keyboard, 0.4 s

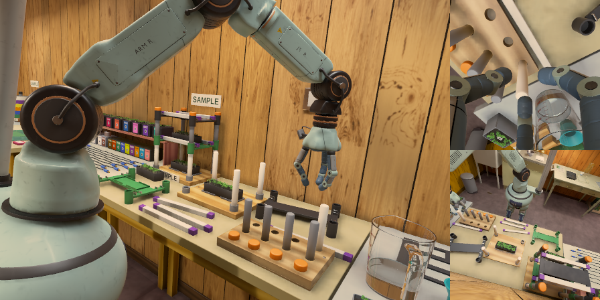R 260 208 713, 0 100 2, 99 0 -15, 33, tips 0 -24 147, 21 12 147, -21 12 146. Base. Camera 401, 1 19 98, 100 -8 0

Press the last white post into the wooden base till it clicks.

> d12 f26 s40 x1
